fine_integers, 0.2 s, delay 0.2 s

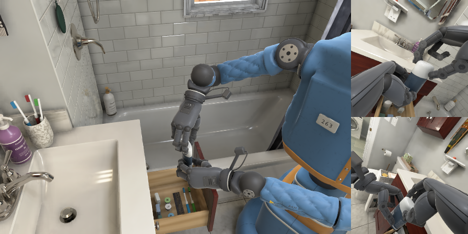R 522 -303 499, 14 14 -98, 95 26 18, 28, tips 17 26 122, 26 73 125, 6 68 123, -13 41 64. L 523 -298 423, -28 -88 -39, -95 31 -2, 19, tips 18 -30 123, 25 -66 124, 6 -65 124, -14 -43 56. Camera 918 95 1070, -51 -58 -63, -75 66 0
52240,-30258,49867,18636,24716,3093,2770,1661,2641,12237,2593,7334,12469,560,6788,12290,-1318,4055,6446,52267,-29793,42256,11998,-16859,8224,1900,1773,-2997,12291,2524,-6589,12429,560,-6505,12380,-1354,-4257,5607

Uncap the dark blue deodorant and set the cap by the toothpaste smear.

52174,-30342,49780,22444,22895,4583,4153,1704,1711,12334,2601,7514,12474,560,7510,12493,-1316,4061,6667,52296,-29849,42234,11973,-17048,8197,417,2403,-7028,10174,2323,-4280,11525,560,-4447,11400,-1344,-4261,5598
